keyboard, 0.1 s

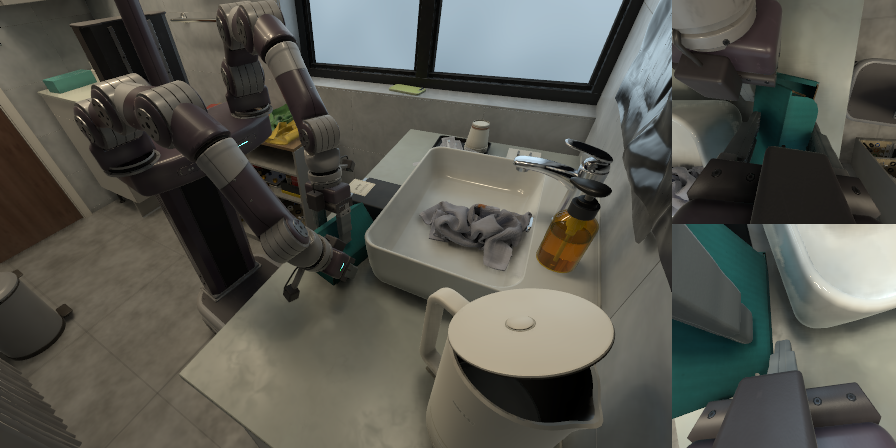R -8 531 465, 46 81 36, 75 -14 -64, 0. L -41 478 535, 4 98 -19, -71 16 68, 65. Base. Camera 559, -5 64 76, 100 7 0

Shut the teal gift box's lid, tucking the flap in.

L> f1 x1
